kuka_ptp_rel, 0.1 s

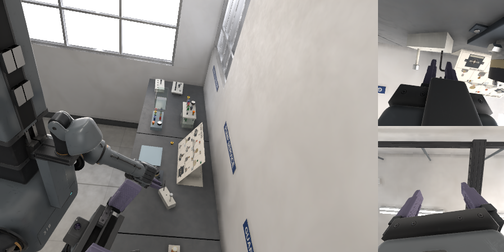R joints 63 0 1 126 -1 -32 -1, 411 -249 1069, 38 0 92, 3 100 -2, 94. L joints 59 12 140 85 41 -87 5, 352 555 87, 85 15 -50, -18 98 0, 24. Torso joints 619. Base. Camera 487 -424 1398, -2 79 -62, 97 16 17

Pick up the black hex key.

R: PTP_REL {A1 -0.02, A2 0.01, A3 0.01, A4 0.05, A5 -0.02, A6 -0.06, A7 0.02}
L: PTP_REL {A1 -3.72, A2 -3.94, A3 -8.57, A4 1.09, A5 2.15, A6 -1.41, A7 3.18}
